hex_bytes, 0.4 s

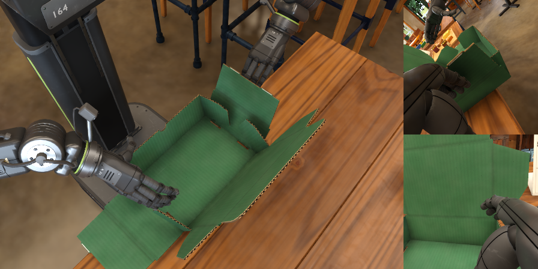R -104 605 293, 54 68 50, 64 6 -77, 81, tips 13 -31 89, 18 110 90, 4 110 91, -11 111 87, -26 105 70. L 111 643 549, -9 99 -11, 63 14 76, 81, tips 13 11 103, 18 -89 104, 3 -90 105, -11 -90 102, -24 -87 86. Base. Camera 1532, -2 86 51, 100 2 0

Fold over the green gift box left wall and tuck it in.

6DC8138EE8008008000008008008008008008008008008008008008008008008008008008008008008000008008008008008008007F2802801800800800800800800800800800
